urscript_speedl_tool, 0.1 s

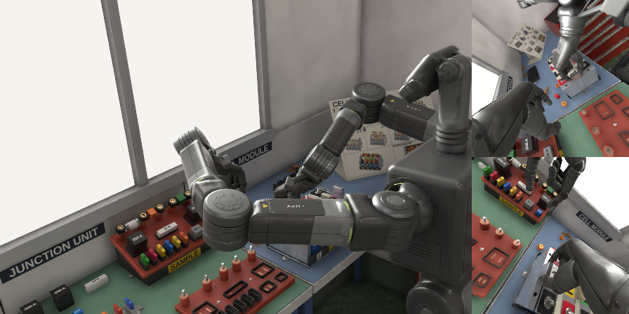R 87 748 1201, -1 100 -3, -69 2 72, 15, tips 15 27 124, 15 68 125, 6 45 63, -11 43 56, -22 42 51. L -61 670 1194, 0 100 0, -71 0 -70, 24, tips 15 -19 124, 15 -74 126, 6 -43 74, -10 -40 66, -22 -39 59. Base. Camera 1724, -3 41 91, 100 8 0

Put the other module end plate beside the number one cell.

speedl(in_tool([-0.002, 0.003, 0.005, 0.00, 0.00, 0.00]), a=5) # right
rq_move(254) # right
set_thumb([0.000, 0.000, 0.000]) # right
set_index([0.000, 0.000, 0.000]) # right
set_middle([0.000, 0.000, 0.000]) # right
set_ring([0.000, 0.000, 0.000]) # right
set_little([0.000, 0.000, 0.000]) # right
speedl(in_tool([0.000, 0.000, 0.000, 0.00, 0.00, 0.00]), a=5) # left
rq_move(190) # left
set_thumb([0.000, 0.000, 0.000]) # left
set_index([0.000, 0.000, 0.000]) # left
set_middle([0.000, 0.000, 0.000]) # left
set_ring([0.000, 0.000, 0.000]) # left
set_little([0.000, 0.000, 0.000]) # left
set_base([0.000, 0.000, 0.00])
